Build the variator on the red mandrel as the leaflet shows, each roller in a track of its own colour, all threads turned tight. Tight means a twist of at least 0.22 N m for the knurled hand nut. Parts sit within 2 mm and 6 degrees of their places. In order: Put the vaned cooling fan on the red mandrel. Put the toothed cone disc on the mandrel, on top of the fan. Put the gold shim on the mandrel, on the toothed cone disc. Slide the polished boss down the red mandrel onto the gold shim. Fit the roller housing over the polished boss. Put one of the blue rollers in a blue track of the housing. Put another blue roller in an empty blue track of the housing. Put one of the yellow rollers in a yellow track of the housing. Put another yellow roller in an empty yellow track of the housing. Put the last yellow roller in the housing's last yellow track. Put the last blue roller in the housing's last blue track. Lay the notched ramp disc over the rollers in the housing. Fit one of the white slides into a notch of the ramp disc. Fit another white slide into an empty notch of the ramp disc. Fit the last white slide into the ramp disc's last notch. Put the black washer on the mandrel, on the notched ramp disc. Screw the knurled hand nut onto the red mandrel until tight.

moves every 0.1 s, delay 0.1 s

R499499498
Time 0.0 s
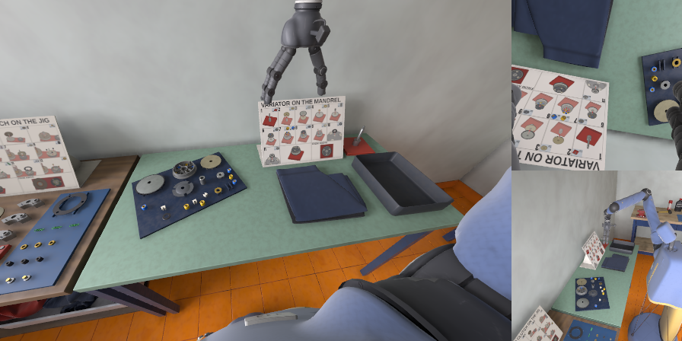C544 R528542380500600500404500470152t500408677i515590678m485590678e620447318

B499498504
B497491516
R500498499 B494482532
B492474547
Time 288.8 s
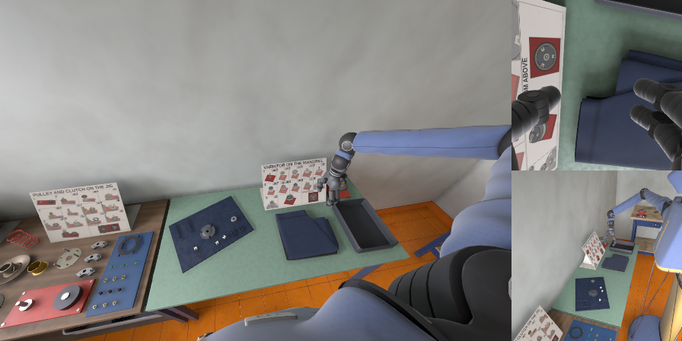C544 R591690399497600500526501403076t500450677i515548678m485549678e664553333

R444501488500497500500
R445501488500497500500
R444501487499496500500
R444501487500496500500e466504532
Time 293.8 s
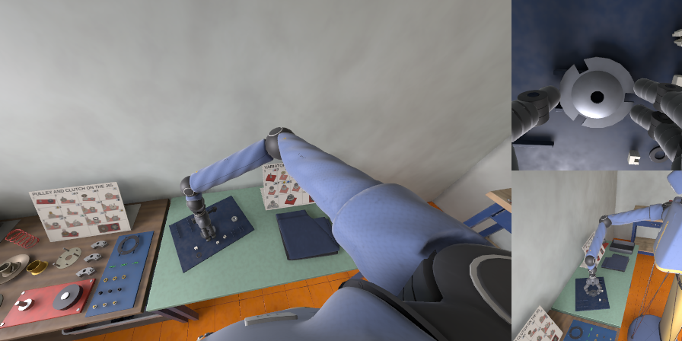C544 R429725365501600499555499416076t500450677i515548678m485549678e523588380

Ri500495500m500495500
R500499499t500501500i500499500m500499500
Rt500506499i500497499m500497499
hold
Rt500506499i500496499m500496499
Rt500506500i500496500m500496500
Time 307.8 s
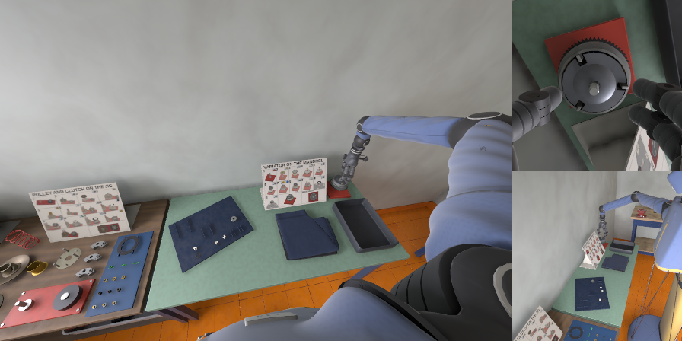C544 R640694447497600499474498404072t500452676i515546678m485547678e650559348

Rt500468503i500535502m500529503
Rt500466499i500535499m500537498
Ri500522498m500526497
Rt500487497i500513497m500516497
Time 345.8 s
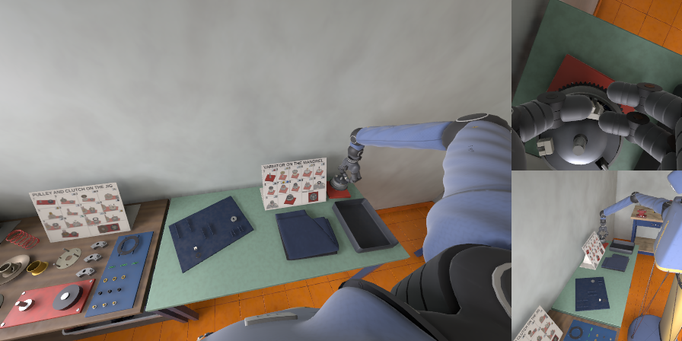C544 R651705449521597510549499413010t500484659i515519664m485513660e648560350

R499499500500498500500t500502499
R499498500500496500500
R499498501501494500500
R499498501501493500500
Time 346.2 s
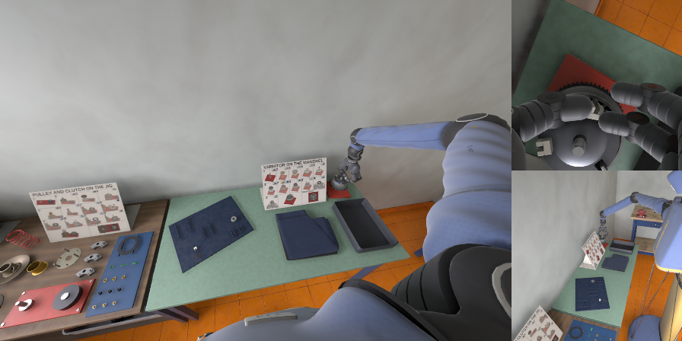C544 R651706450521597511551498414011t500484659i515523665m485513660e648560350

R498498502500492500500
R498498502500491500500
R498499502500490500500e500510499
R499499502500490500500
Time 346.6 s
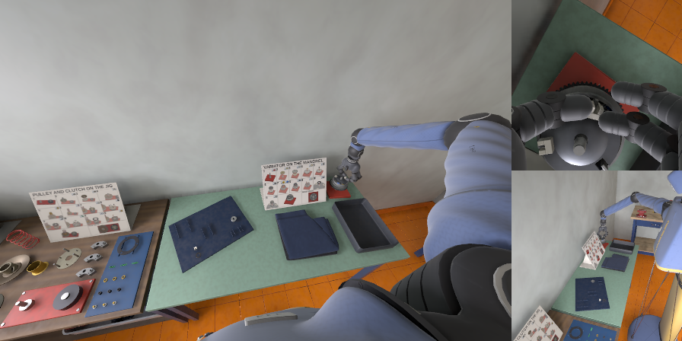C544 R650705451520597513561499421011t500484659i515523665m485513660e649560349

R499499502500490500500
R497498502501490500500
R497498502501491500500
R498498501500493500500
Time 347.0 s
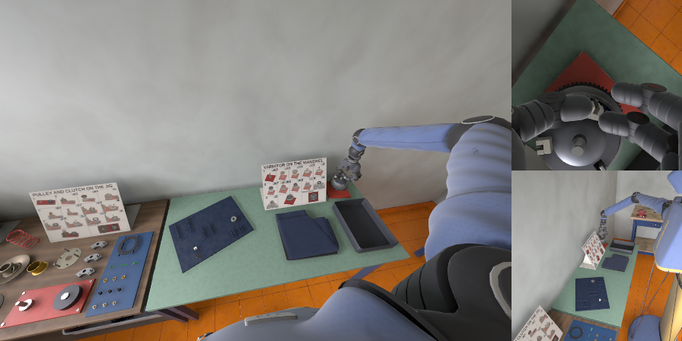C544 R650706452518597516572499431011t500484659i515523665m485513660e651561347

R499499500500496500500
R499499499
hold
hold
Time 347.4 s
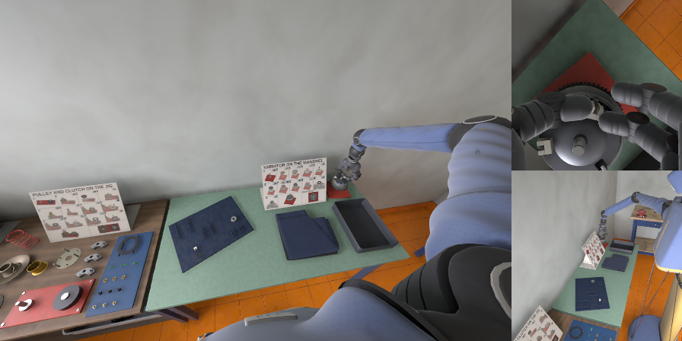C544 R649706453516597517577499436011t500484659i515523665m485513660e651561347

Ri500503501m500498499
Rt500501500i500501500m500499500
Rt500499500m500501500
Rt500498500i500501499m500502500
Rt500496500i500503499m500504500
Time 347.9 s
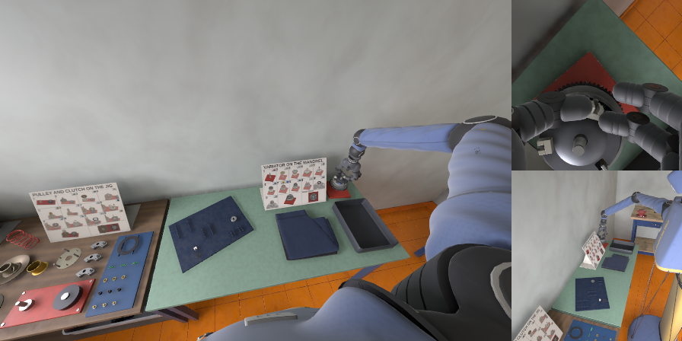C544 R649706453516597517577499436012t500484659i515524665m485513660e651561347

Rt500495500i500505500m500505500
Rt500495500i500500498m500507500
Ri500496497m500507501
Rm500506501
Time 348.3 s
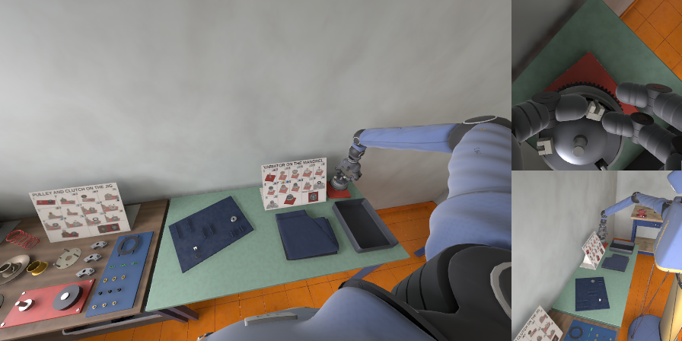C544 R649706453516597517577499436021t500479659i515528664m485518659e651561347

Ri500496498
Rm500503500
Ri500498499
Rm500501500
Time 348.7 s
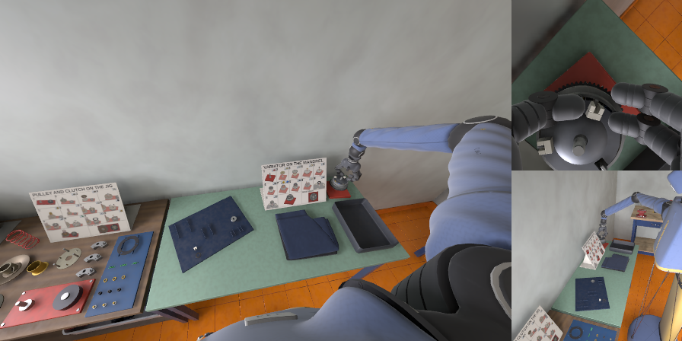C544 R649706453516597518577499436023t500477659i515523661m485523660e651561347

Rm500500501
R499496498m500499501
R499491498
R499485499m500498500
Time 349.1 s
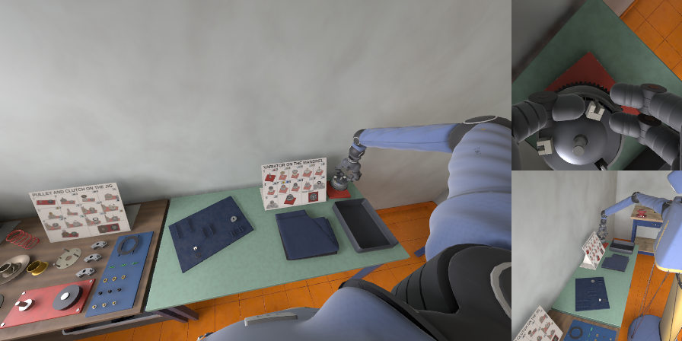C544 R649706453516597517577499436023t500477659i515521661m485523660e651561347

R500480499
R500480499
R499487498
hold
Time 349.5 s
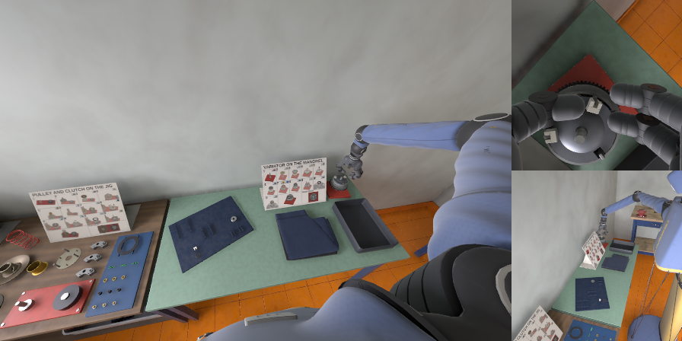C544 R650699453516597518577499436022t500477659i515521661m485522660e653558345

hold
hold
R499506499
R499513499
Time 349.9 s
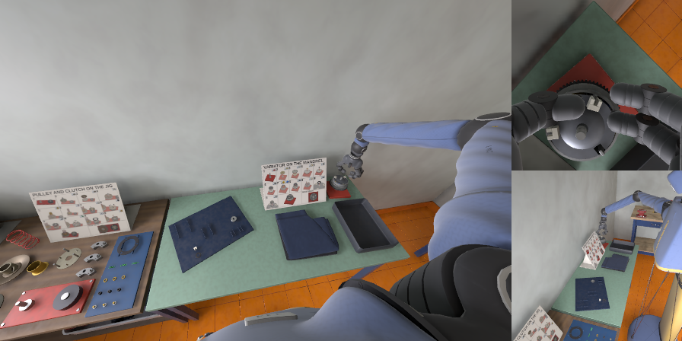C544 R649698453516597518577499436022t500477659i515521661m485522660e653558345

R499515499
R499510499
R500504499
R500500498
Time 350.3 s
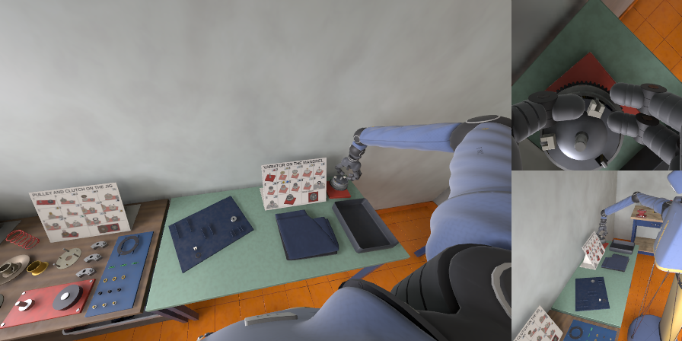C544 R649704453516597517577499436022t500477659i515521661m485522660e651560347

hold
hold
hold
hold
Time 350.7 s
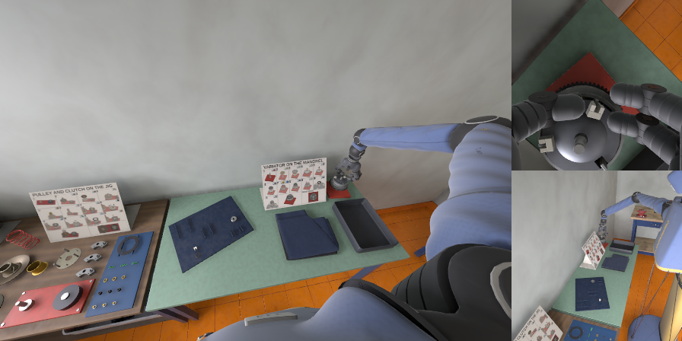C544 R649705453516597518577499436022t500477659i515521661m485522660e651561347

Rt500505500i500494500m500494500
hold
hold
Rt500503500i500494500m500494500
Rt500503500i500494500m500494500
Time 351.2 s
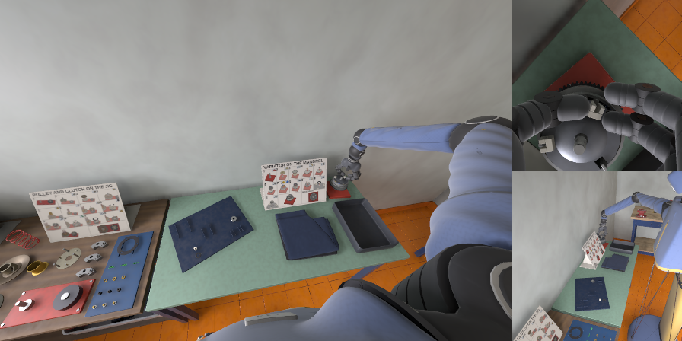C544 R649705453516597518577499436012t500482659i515516661m485516660e651561347

Rt500503500
Rt500499499i500494499m500499499
Rt500501499i500499499m500498499
Rt500502498i500499499m500497498
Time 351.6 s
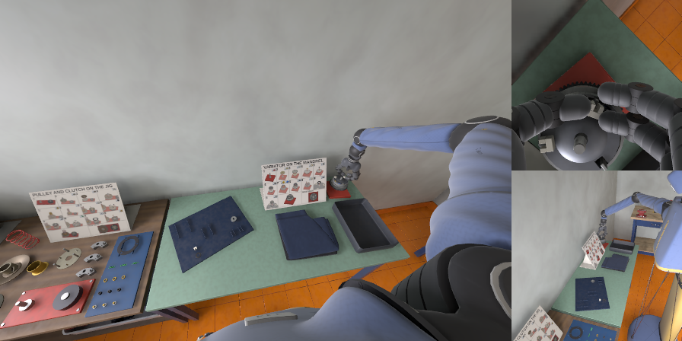C544 R649705453516597518577499436006t500483659i515509660m485513661e651561347

hold
R499497499t500503499m500497499
R499494499i500499500
R499491498
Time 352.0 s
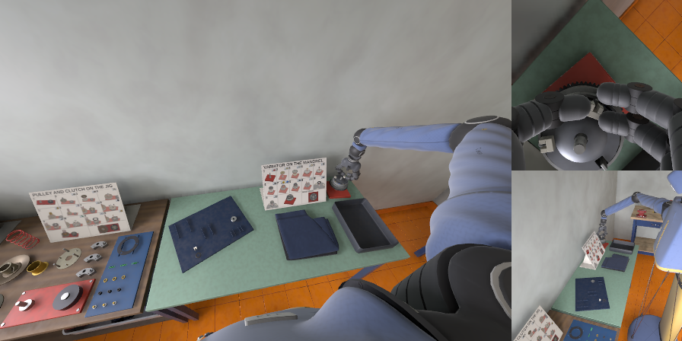C544 R649705453516597518577499436006t500483659i515509660m485513661e651561347

R499490498m500496498
R498490497
R497490497
R497491498
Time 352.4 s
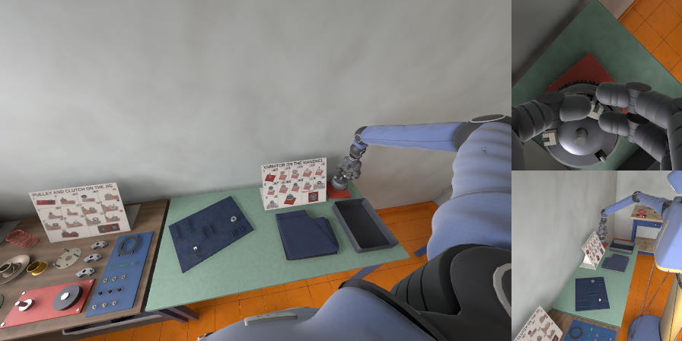C544 R649701453516597518577499436005t500483659i515509660m485513661e653559346

hold
hold
hold
R499498498t500503498i500500501
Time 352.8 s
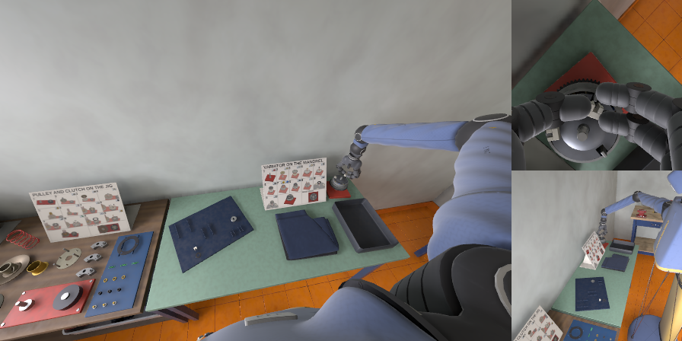C544 R649700453516597518577499436005t500483659i515509660m485513661e653559345

Ri500503502
hold
Ri500503502
Ri500503502
Ri500503502
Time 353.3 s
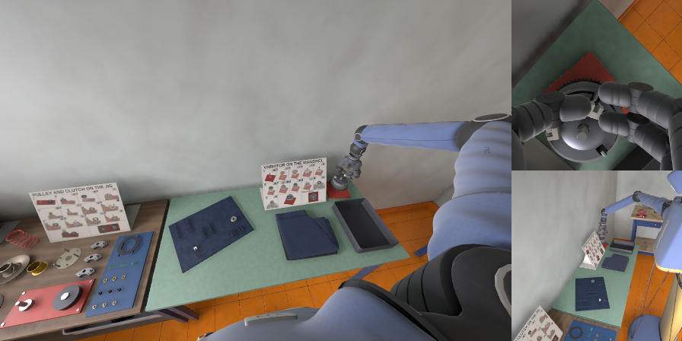C544 R649700453516597518577499436007t500483659i515512662m485513661e653558345

Ri500503502
Ri500503502
Ri500503502
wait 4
R499497498
hold
hold
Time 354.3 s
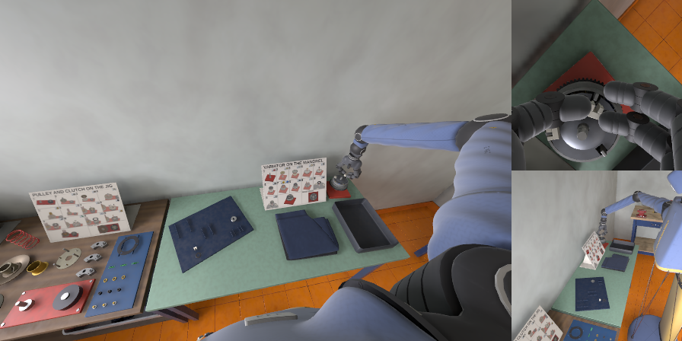C544 R648700453516597518577499436009t500483659i515516665m485513661e653558345

hold
R500499499497499501500
R500501500494498502500
R500501501492498502500
R500501500492498502500
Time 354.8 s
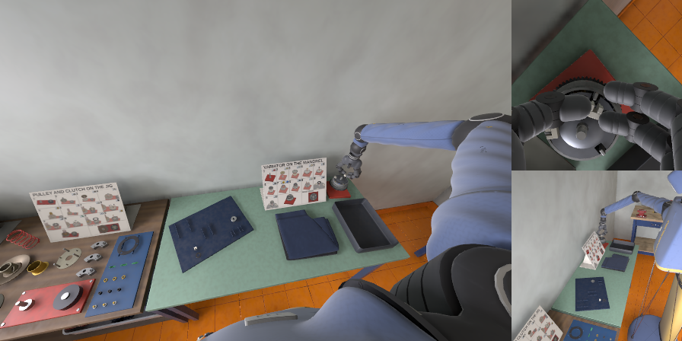C544 R648701453515598514578497437009t500483659i515516665m485513661e651559347

R499500500492498503500
R500500500492499503500
R500500500492499503500
R500501500493498502500
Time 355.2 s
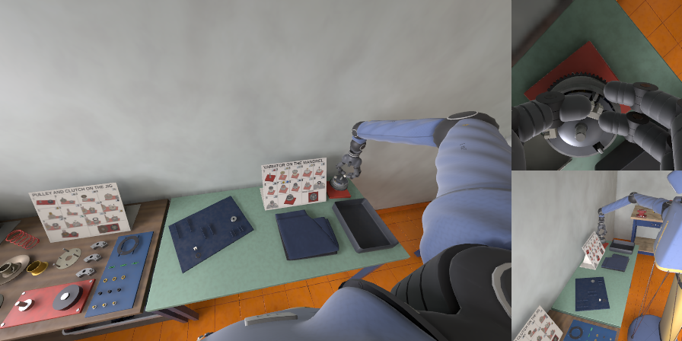C544 R649702453510599503579493439009t500483659i515516665m485513661e643561354

R500501499495499501500
R499500499
R500500498499500500500
hold
